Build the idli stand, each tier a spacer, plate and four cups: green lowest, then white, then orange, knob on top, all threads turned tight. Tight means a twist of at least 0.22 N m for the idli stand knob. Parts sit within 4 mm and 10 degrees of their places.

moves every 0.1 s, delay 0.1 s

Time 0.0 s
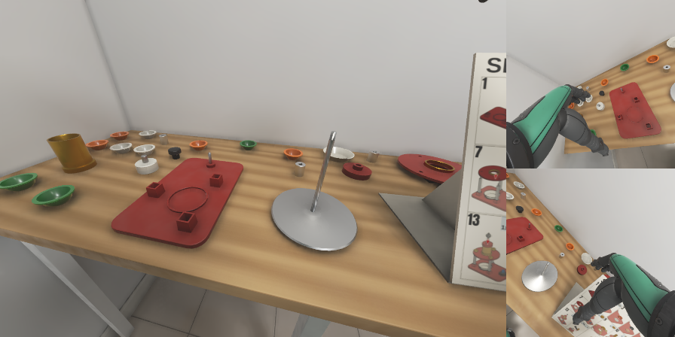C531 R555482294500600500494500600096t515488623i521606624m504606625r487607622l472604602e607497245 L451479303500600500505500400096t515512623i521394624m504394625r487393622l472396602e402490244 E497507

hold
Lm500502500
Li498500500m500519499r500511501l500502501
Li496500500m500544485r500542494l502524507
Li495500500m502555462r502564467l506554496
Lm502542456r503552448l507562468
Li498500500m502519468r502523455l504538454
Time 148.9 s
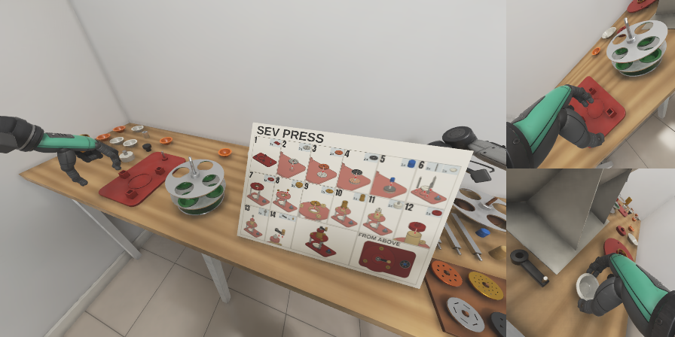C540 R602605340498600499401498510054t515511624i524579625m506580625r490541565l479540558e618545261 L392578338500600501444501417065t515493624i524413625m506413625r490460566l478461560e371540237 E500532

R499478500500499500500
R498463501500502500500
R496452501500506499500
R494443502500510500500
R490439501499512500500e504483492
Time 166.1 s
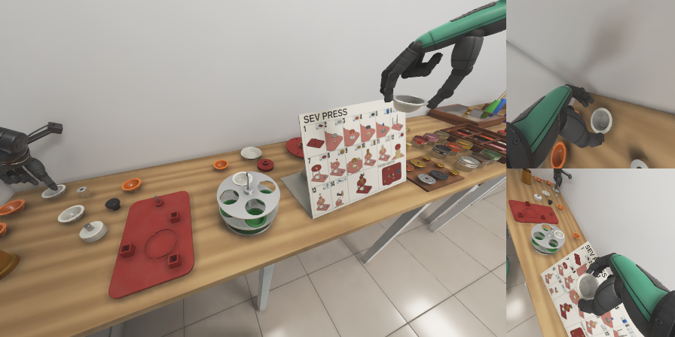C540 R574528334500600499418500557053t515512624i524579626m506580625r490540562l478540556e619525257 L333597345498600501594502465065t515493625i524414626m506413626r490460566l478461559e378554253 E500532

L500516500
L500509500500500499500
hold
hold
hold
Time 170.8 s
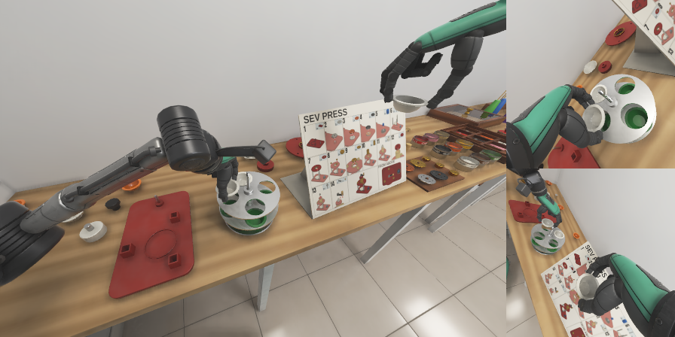C540 R574528334500600499418500557053t515512624i524579626m506580625r490540562l478540556e619525257 L483576323499600502491502400053t514489624i524420625m506420625r490460562l479460556e405564281 E500532

L500507500
L500515501500500499500
L500516501
L500512500t501497500i499501500m500502500
L501506500
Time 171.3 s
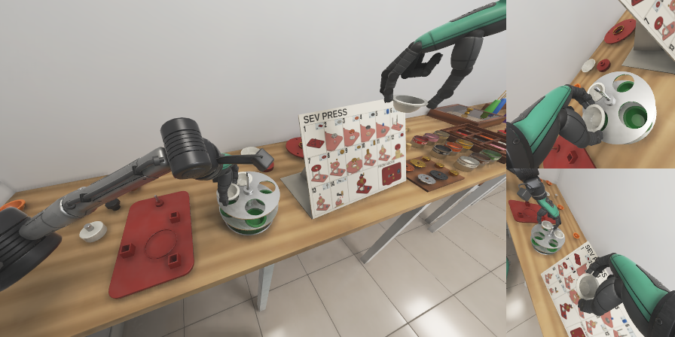C540 R574528334500600499418500557053t515512624i524579626m506580625r490540562l478540556e619525257 L483581324500600502491502400053t514489624i524420625m506420625r490460562l479460556e404566279 E500532

hold
hold
hold
L499500499500502500500
L499500499500503500500t500499500m500501500
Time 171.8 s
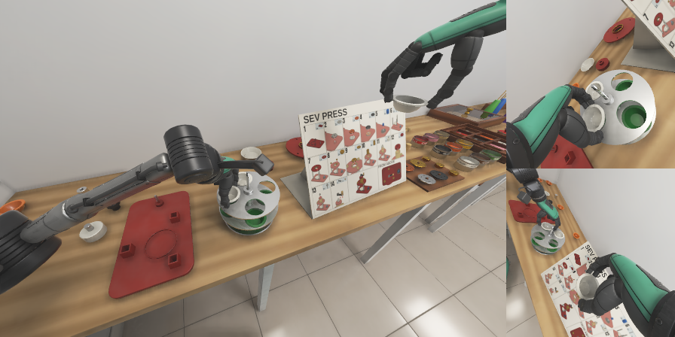C540 R574528334500600499418500557053t515512624i524579626m506580625r490540562l478540556e619525257 L483582324500600502491502400053t515489624i524420625m506420625r490460562l479460556e404567279 E500532

L500500500t500501500i500499500m500499500
Lt500502500i500498500m500498500
Lt500502500i500497500m500497500
L500498500t500503500i500497500m500497500
L499489499500499500500t500504500i500495500m500495500r500500502l500500502
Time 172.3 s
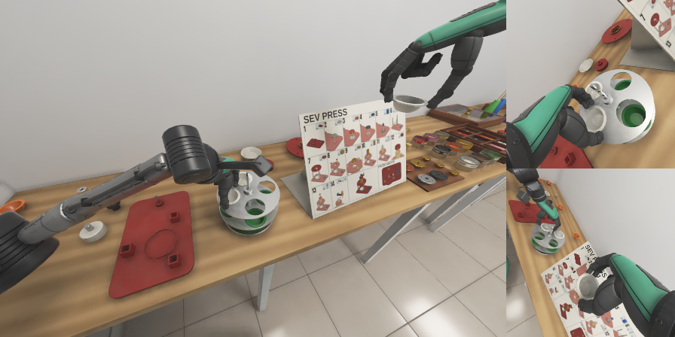C540 R574528334500600499418500557053t515512624i524579626m506580625r490540562l478540556e619525257 L483583324500600502488502401058t515490624i524418625m506418626r490460562l479460556e403566278 E500532

L496479500t500503500
L486473500500502500500t500501500
L473474501500505500500r500500502l500500502
L454482502500509500500e459484470
L441491503500512500500
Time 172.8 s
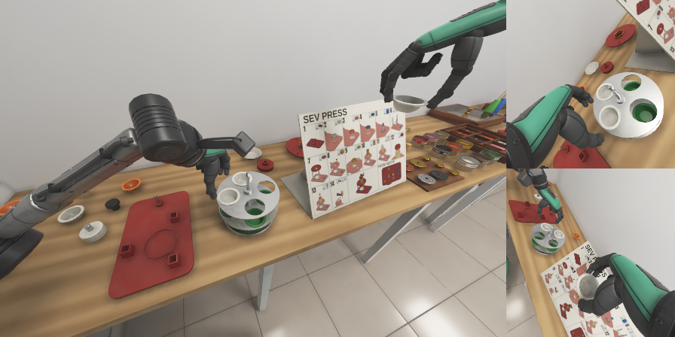C540 R574528334500600499418500557053t515512624i524579626m506580625r490540562l478540556e619525257 L475572324501600502484502401065t515493624i524413625m506413625r490460565l478461559e399563277 E500532

L434500502500513500500
L433506502500512500500
L433510502500512500500
L434513503500512501500
L434515502500511501500
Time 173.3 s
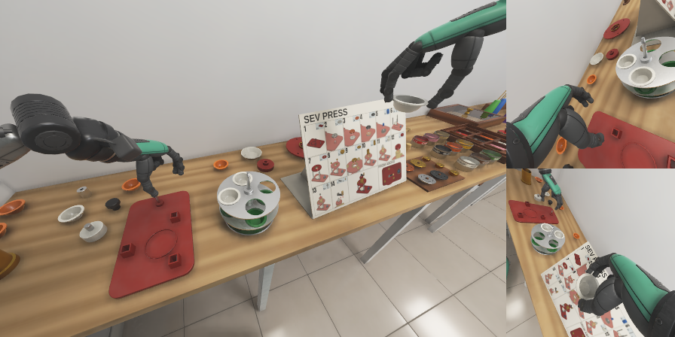C540 R574528334500600499418500557053t515512624i524579626m506580625r490540562l478540556e619525257 L442574325501600502462502407065t515493624i524413625m506413625r490460566l478461559e375551247 E500532

L434516502500511500500
L434516501500511500500
L435517501500510500500e501475480
L436519500500510500500e501489489
L436520499500510500500e500499495
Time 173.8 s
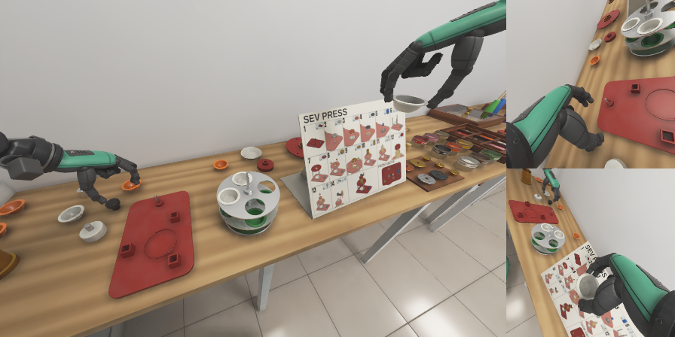C540 R574528334500600499418500557053t515512624i524579626m506580625r490540562l478540556e619525257 L408582326501600501446502416065t515493624i524413625m506413625r490460566l478461559e371529226 E500532

L436521498500510500500
L437521497500510501500
L441520497500509501500
L447518497500508501500
L460515496500507500500
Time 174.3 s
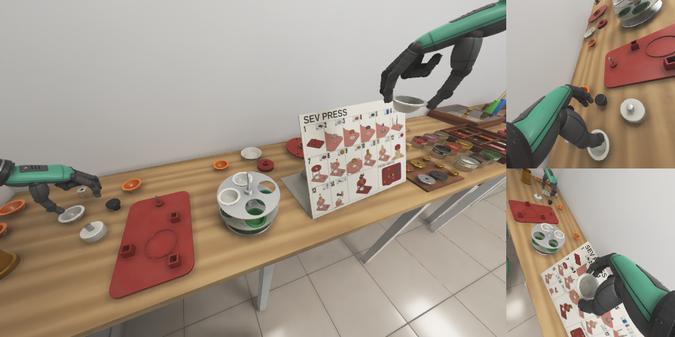C540 R574528334500600499418500557053t515512624i524579626m506580625r490540562l478540556e619525257 L376593325501600502433502426065t515493624i524413625m506413625r490460566l478461559e371532227 E500532

L472511497500505501500
L486505498
L496501499
L500499500500500500500
L500500500
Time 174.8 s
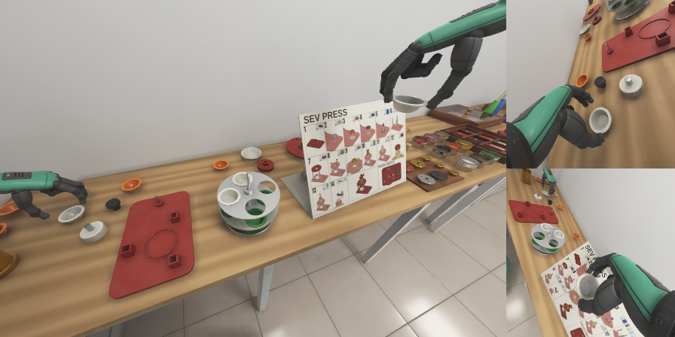C540 R574528334500600499418500557053t515512624i524579626m506580625r490540562l478540556e619525257 L365597324501600502428502430065t515493624i524413625m506413625r490460566l478461559e371537231 E500532

hold
L500501500
L500507500
L500515500
L500517500
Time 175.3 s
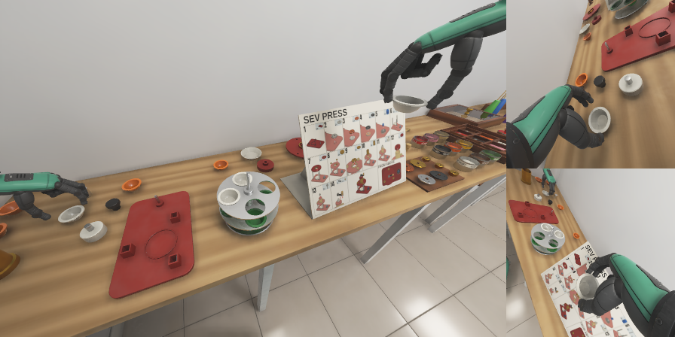C540 R574528334500600499418500557053t515512624i524579626m506580625r490540562l478540556e619525257 L365599324501600502428502430065t515493624i524413625m506413625r490460566l478461559e371537231 E500532

L500514500
L501508500500500501500
L501503499
hold
hold
